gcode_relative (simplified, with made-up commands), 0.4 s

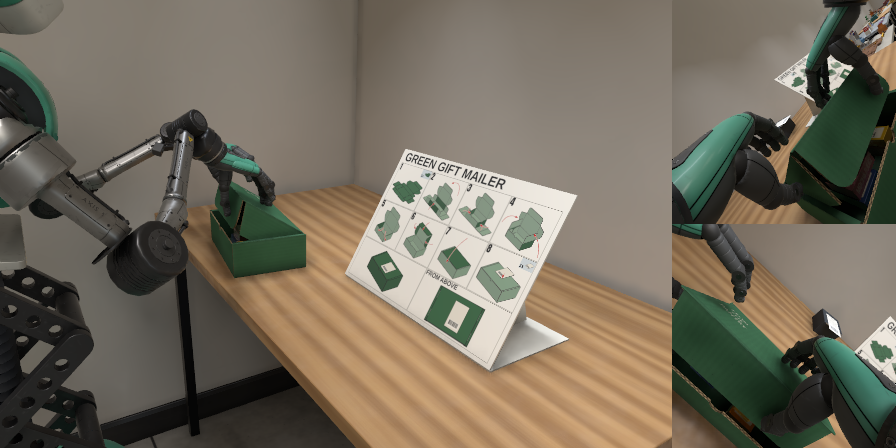R 505 -5 916, 11 0 -99, 99 8 11, 76, tips 15 2 125, 21 93 126, 4 94 125, -13 91 122, -27 93 108. L 549 147 925, 37 -44 -82, -50 65 -58, 53, tips 15 -13 125, 21 -81 126, 4 -81 126, -12 -79 122, -28 -80 109. Base. Camera 87 -1094 1265, 49 81 -32, 86 -51 1

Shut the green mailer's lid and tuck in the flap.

T1 G91 G1 X1.2 Y-0.6 Z-1.0 A-0.1 B-1.6 C0.0 S53.5
T1 M100 (thumb) 0.1 1.4 -0.3
T1 M100 (index) 0.0 -4.2 0.2
T1 M100 (middle) 0.0 -2.7 0.0
T1 M100 (ring) 0.0 -5.8 0.0
T1 M100 (little) -0.1 -5.5 0.6
T2 G91 G1 X-1.5 Y2.3 Z7.8 A0.0 B0.0 C0.0 S59.4
T2 M100 (little) -0.1 -1.0 0.1
